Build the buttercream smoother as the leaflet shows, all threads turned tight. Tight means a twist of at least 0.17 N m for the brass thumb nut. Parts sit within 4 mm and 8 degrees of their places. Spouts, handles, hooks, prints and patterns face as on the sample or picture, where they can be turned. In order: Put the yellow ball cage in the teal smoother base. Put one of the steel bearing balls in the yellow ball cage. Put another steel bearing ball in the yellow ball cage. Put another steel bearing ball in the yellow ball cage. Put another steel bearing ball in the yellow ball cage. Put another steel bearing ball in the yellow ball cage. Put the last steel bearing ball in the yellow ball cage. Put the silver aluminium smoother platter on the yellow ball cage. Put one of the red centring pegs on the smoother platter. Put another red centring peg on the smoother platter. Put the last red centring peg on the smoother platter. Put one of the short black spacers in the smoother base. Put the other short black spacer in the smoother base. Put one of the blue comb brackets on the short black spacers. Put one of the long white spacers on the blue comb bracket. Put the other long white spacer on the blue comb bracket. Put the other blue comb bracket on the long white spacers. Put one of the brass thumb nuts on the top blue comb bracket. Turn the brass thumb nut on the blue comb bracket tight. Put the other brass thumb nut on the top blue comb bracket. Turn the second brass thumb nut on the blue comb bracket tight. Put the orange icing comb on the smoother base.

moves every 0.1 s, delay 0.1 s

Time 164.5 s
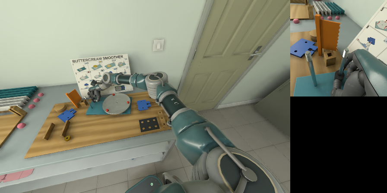C546 R410630361475587458412497547008t517530607i518562608m507545563r490543556l478542550e514570331 E471546

hold
R500501498
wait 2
Rt500503498i501495498
Rt499500500i500499500
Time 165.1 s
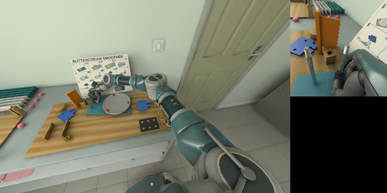C546 R410631361474587458412497547008t518530607i518562608m507545563r490543556l478542550e514571331 E471546

Rt500499500i500501500
Rt500498500i500502500
Rt500497500i500502500
Rt500496501i500503500
Rt499494501i499507500m500499504r500499504l500499503
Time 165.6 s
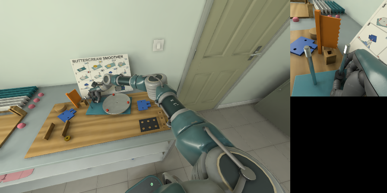C546 R410632361475587458412497547011t518528606i518564608m507545563r490543556l478542550e514571331 E471546

Rt499496500m500499506
Ri499503499m500500506r500498507l501498506
Rt500500499m499500506r500500504l501499503
R500495499m499500505r500501503l501498503
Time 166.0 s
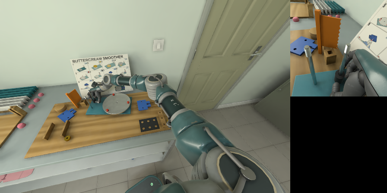C546 R410632361475587458412497547019t517523607i517570608m507544568r490541561l478540554e514571331 E471546

R500489499r500500502l501499503
R500477498m500500502
R500464497
R500451498500500500500r500499501e505473504
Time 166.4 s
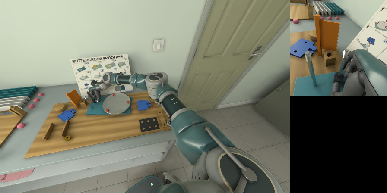C546 R410628361474587458412497547019t517523606i517570607m506544573r490541564l479539558e515569332 E471546

R499445498l500500501e504467502
R504444499500499500500r500499501e505469502
R513447500500497500500e513475502
R528459502500494500500e520483504
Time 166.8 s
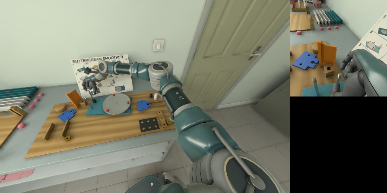C546 R411608361475587458412497547019t517523606i517570607m506544574r490540565l479539559e518557333 E471546

R543476505501491499500
R552493507502488499500
R555504507502487499500
R554511507502487499500e533511500
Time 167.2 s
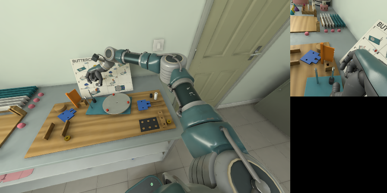C546 R426596364480588457407496537019t517523606i517570607m506544574r490540566l479539560e530552335 E471546

R553515506501488499500e529511500
R553516506501488499500e527510499
R553517506502488499500
R553518507502488499500
